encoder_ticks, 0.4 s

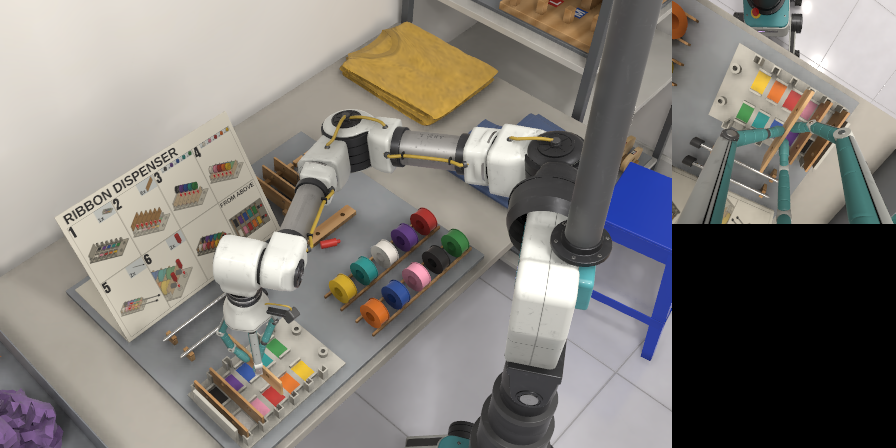R joints 82 13 -84 105 80 -97 30, 502 99 106, -1 -1 -100, 48 88 -1, 12, tips 0 -5 199, 13 8 199, -14 8 199. Torso joints 328. Base. Camera 121 876 1449, 18 -64 -75, -96 -27 0
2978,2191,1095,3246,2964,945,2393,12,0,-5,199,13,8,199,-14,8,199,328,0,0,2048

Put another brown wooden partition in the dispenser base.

2969,2168,1086,3218,2947,958,2387,0,0,5,195,10,0,197,-13,0,198,328,0,0,2048
